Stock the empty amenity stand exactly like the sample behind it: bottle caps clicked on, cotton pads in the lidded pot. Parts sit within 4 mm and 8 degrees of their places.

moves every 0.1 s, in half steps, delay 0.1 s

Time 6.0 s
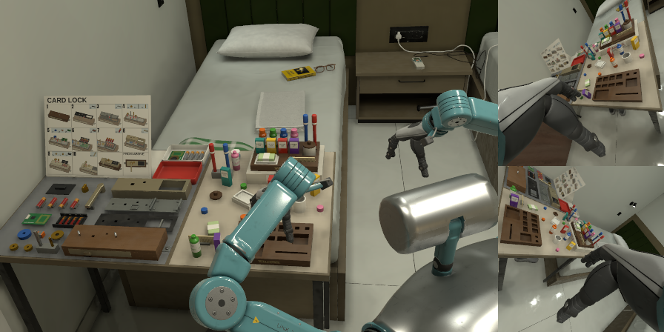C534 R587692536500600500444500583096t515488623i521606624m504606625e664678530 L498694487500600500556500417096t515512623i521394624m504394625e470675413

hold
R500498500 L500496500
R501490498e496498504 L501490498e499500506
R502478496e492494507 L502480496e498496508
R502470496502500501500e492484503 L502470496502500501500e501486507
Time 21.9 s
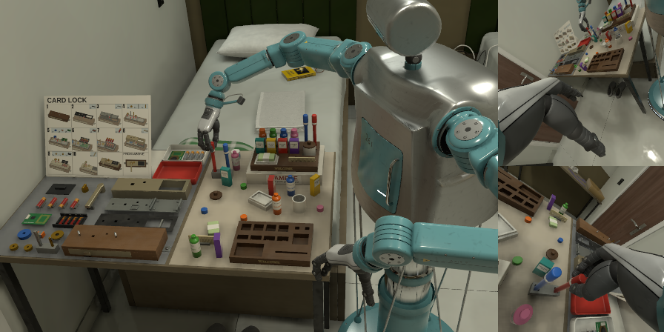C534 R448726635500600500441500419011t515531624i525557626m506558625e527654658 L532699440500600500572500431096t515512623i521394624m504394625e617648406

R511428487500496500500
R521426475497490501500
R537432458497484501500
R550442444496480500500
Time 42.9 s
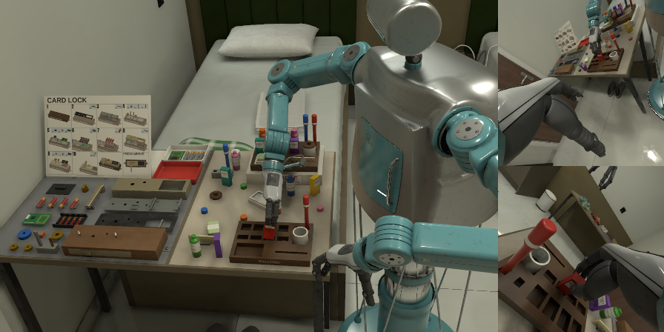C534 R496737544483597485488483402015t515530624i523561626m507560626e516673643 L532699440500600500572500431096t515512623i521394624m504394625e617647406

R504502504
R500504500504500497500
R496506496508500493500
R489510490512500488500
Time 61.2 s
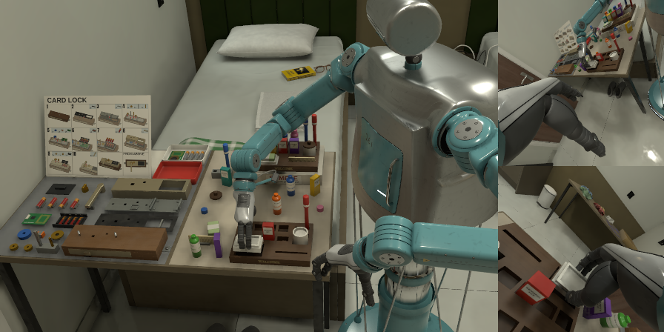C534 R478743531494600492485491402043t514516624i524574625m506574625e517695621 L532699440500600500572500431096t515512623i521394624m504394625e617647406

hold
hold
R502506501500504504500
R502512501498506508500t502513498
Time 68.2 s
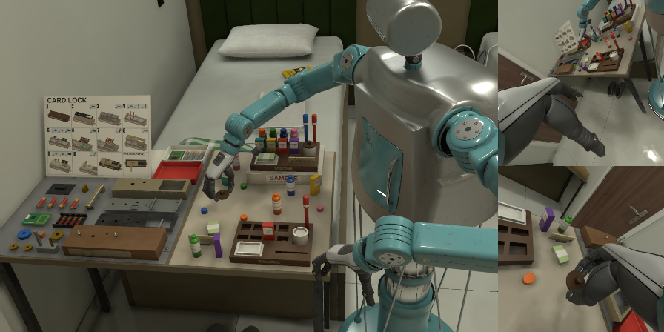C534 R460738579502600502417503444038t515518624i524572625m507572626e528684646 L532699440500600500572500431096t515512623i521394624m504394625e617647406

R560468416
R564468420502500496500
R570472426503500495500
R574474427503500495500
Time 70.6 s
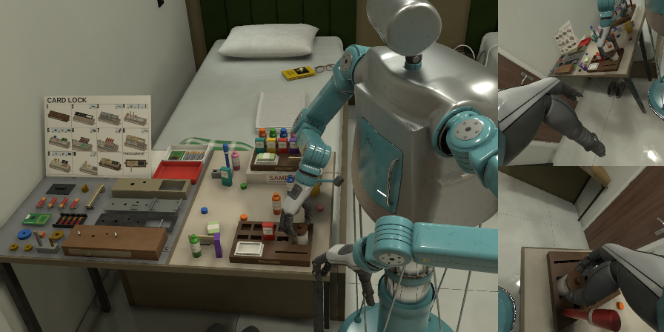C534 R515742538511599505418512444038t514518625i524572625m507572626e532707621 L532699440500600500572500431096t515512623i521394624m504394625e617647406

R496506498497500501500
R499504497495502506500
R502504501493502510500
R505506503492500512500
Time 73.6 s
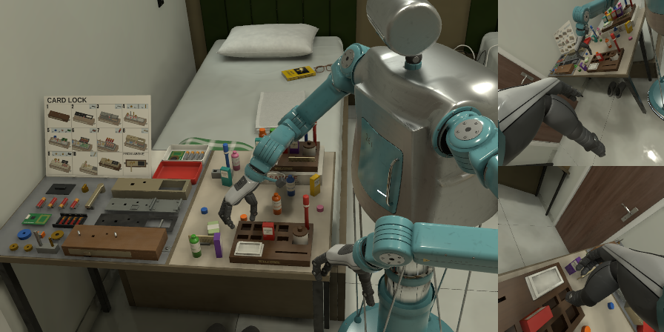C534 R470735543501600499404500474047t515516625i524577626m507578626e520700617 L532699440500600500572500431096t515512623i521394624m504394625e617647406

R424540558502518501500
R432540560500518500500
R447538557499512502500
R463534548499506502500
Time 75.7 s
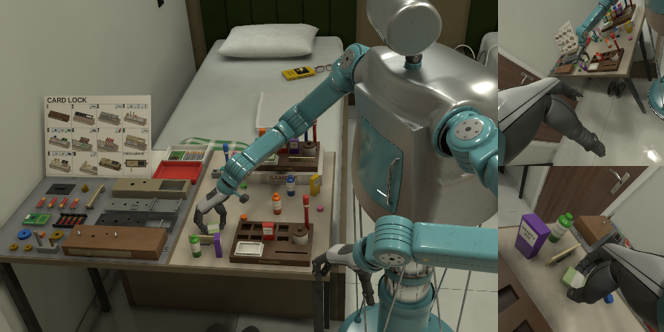C534 R450755561500600500401500489033t515521625i524569625m507569626e522700619 L532699440500600500572500431096t515512623i521394624m504394625e617647406

Rt501510498
R500498500t501509499
R500490500t500507499i499497500
R500478500500498500500m499496499
R502462496500492500500i499496499
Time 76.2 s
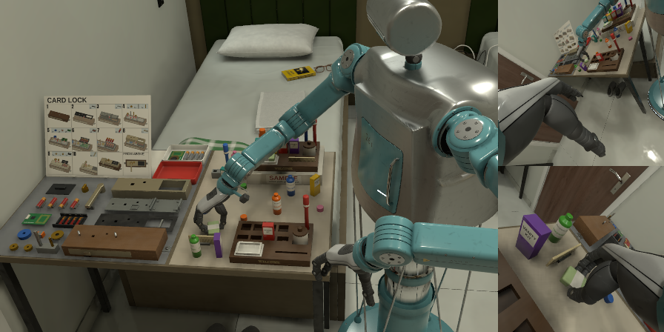C534 R450754561500600500401500489032t515523624i524570626m507570625e521700620 L532699440500600500572500431096t515512623i521394624m504394625e617647406

R506450492500486500500
R512448488501476503500e488476525
R518452482503468504500
R520462477503464504500
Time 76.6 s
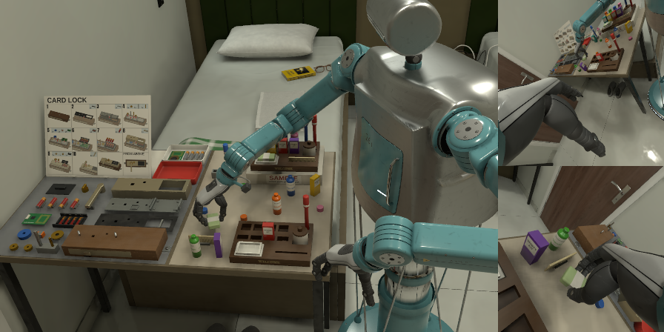C534 R452744559498600501403499475032t515522624i523569625m506569625e519696625 L532699440500600500572500431096t515512623i521394624m504394625e617647406

R522468473501462503500
R528474471501462503500
R529478469501462503500
R529482468501462503500
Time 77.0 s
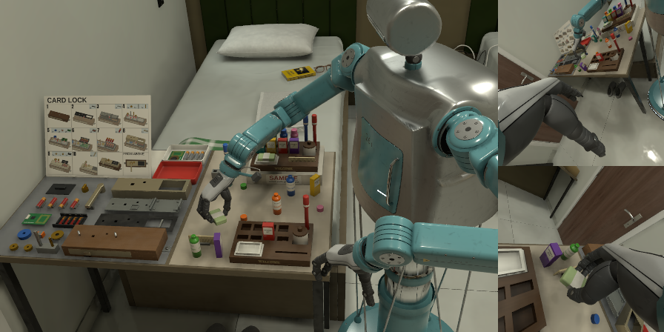C534 R458737552495600501416497446032t515522624i523569625m506569625e518692627 L532699440500600500572500431096t515512623i521394624m504394625e617647406

R529488468501462503500
R532492467499462502500
R532494467498462504500
R532498467498462504500
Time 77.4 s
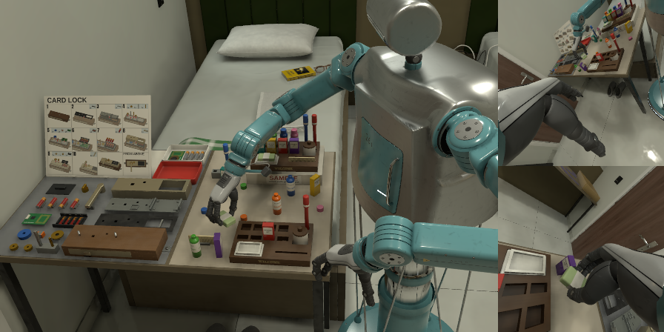C534 R463735546493600500431495427032t515522624i523569625m506569625e517691628 L532699440500600500572500431096t515512623i521394624m504394625e617647406

R532500467499462502500
R532504467499462502500
R530508466498462504500
R532514467498462504500
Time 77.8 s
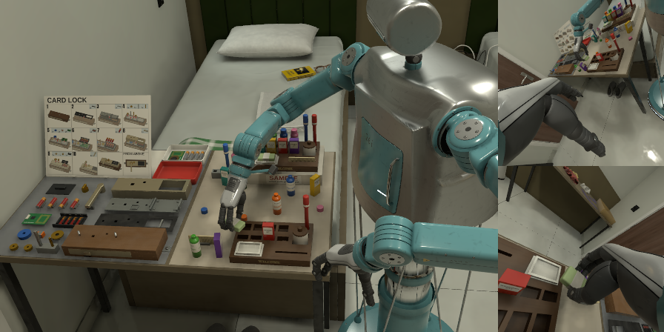C534 R470735539491600497455493411032t515522624i523569625m506569625e515690627 L532699440500600500572500431096t515512623i521394624m504394625e617647406

R529518468498464504500
R526526470499470502500
R523534476499478502500
R516532486499488502500
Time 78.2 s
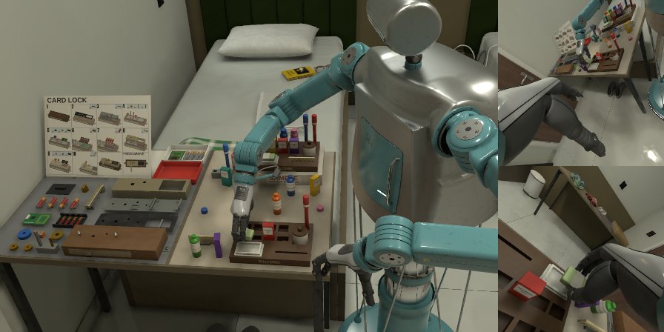C534 R476740532489599494478492403032t515522624i523569625m506569625e514691623 L532699440500600500572500431096t515512623i521394624m504394625e617647406

R508526493500494500500
R504514497
hold
hold
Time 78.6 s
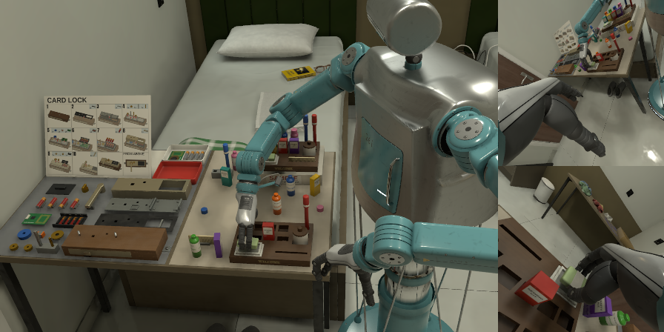C534 R478745530489599494482492402032t515522624i523569625m506569625e515692622 L532699440500600500572500431096t515512623i521394624m504394625e617647406

hold
R499508502497498501500
R501514503
R503512504
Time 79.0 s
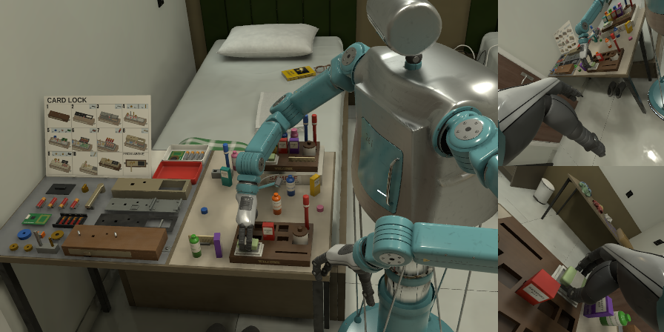C534 R478746531489599492483491402032t515522624i523569625m506569625e515693623 L532699440500600500572500431096t515512623i521394624m504394625e617647406

R505504503498500499500
R505502503
R504500502
R502500501501500498500
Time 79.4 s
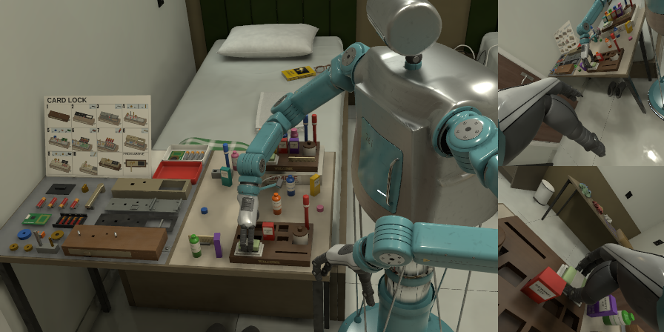C534 R478747531489599491483490402032t515522624i523569625m506569625e516693624 L532699440500600500572500431096t515512623i521394624m504394625e617647406

R500502500504500497500
R498504499505500494500
R495504497507500490500
R493506496508500488500
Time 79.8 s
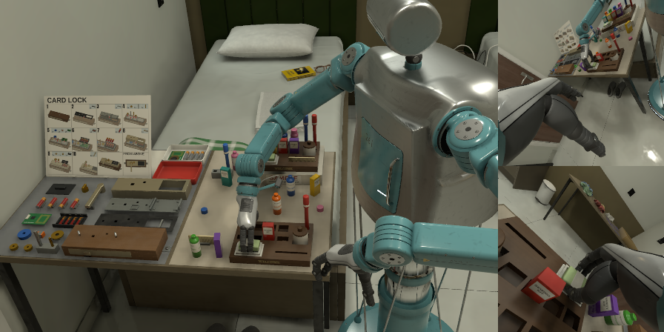C534 R478747531495600496482495402032t515522624i523569625m506569625e514693621 L532699440500600500572500431096t515512623i521394624m504394625e617647406

R493504496508500488500
R497502496
hold
hold
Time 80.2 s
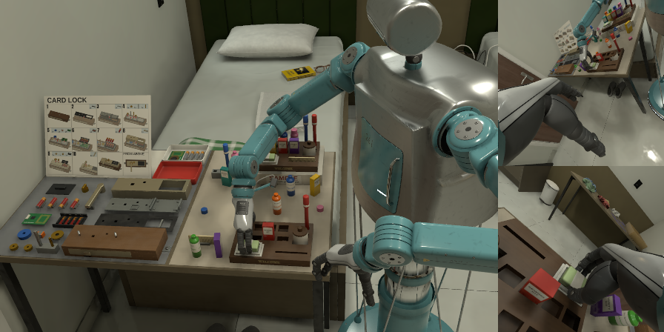C534 R478748531499600498482498402032t515522624i523569625m506569625e513692619 L532699440500600500572500431096t515512623i521394624m504394625e617647406

Rt500505499i500498500m500498500
R500502500500498500500t500502500i500499500m500499500
Rt500499500i500501500m500501500
Rt500499500i500502500m500502500
R500500500t500499500i500503500m500503500
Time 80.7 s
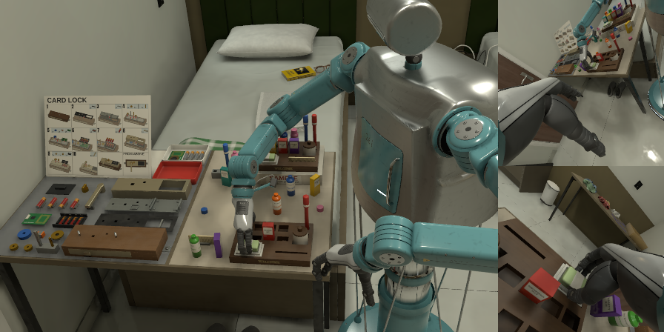C534 R478748531499600498483498401035t514520625i523570625m506569625e513692619 L532699440500600500572500431096t515512623i521394624m504394625e617647406

R500498500t500501500i500501500m500501500
R500492500t500498500i500503500m500504500
R499482502500502500500t501504500i500498500m500498500
R496474516t501505499i500499500m500499500
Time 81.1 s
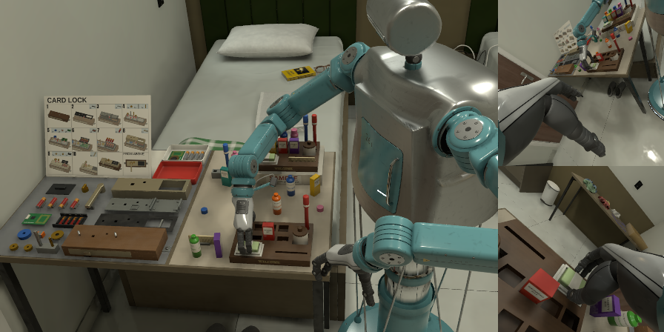C534 R478746531499600498483498402037t515520625i524572625m506572625e512691619 L532699440500600500572500431096t515512623i521394624m504394625e617647406

R494472535t501509499i500497500m500496500
R490468560t500501500i500501500m501500500
R484466581t500502500i500499500m500499500e506460565
R482466594501498498500t500499500i500499500
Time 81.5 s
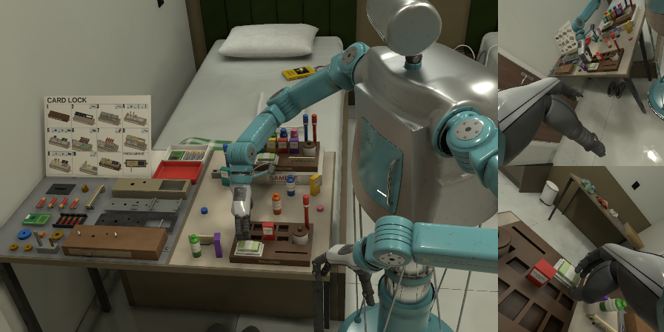C534 R476739543499600498482498402030t515525624i524571625m507570625e513686629 L532699440500600500572501431096t515512623i521394624m504394625e617647406

R482466600t500502500m500498500
R482466603501496498500t500505499i500497499m500497499
R482468605t500499500i500499500m500500501
R482472603m500501500
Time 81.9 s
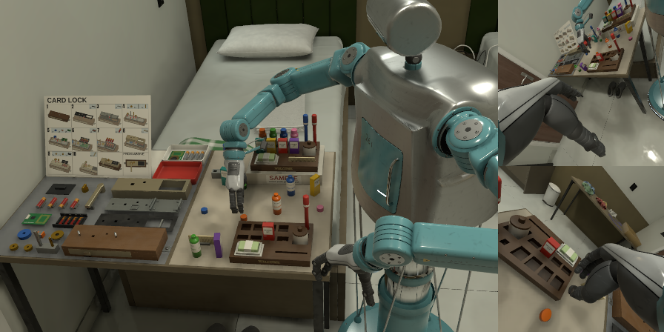C534 R472732564499600499485499401024t515528624i523568625m506567625e518676644 L532699440500600500572501431096t515512623i521394624m504394625e617648406

R482472605501498498500i500501501
R482472605503496499500
R482474605
R482474605500498500500
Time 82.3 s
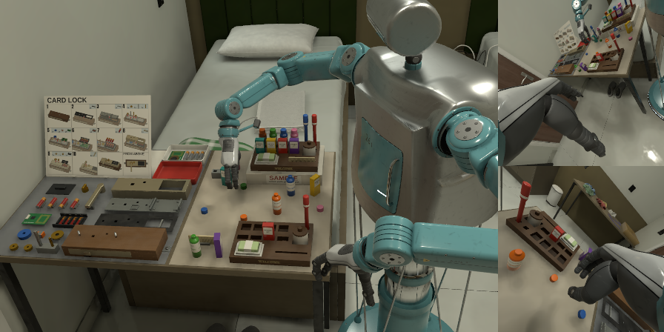C534 R468726587499600500486499401029t515525624i524569626m506569625e524667653 L532699440500600500572501431096t515512623i521394624m504394625e617648406

R482474605500498500500
R481476607501496498500
R481478607
R480480604
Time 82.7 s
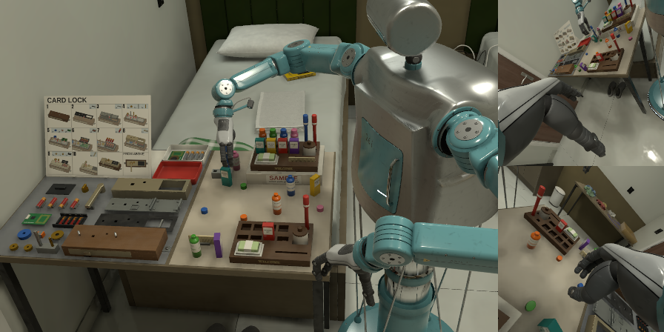C534 R464721609500600499488499401029t515525624i524569626m506569625e529660658 L532699440500600500572501431096t515512623i521394624m504394625e617648406

R481482602503498499500
R484488590
R487492576
R492500552
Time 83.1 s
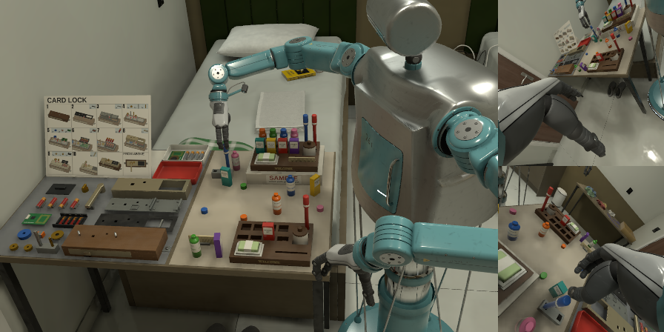C534 R461718629500600499489499401029t515525624i524569626m506569625e529659659 L532699440500600500572500431096t515512623i521394624m504394625e617648406

R495506529
R498506513
hold
hold
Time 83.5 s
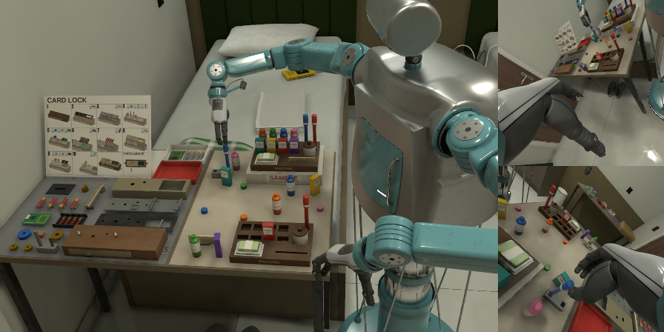C534 R460719633500600500489500401029t515525624i524569626m506569625e528660658 L532699440500600500572500431096t515512623i521394624m504394625e617648406

hold
R500512500
R500522500e499502497
R500534500e494506495
R497540501t500502501i500496500m500498501
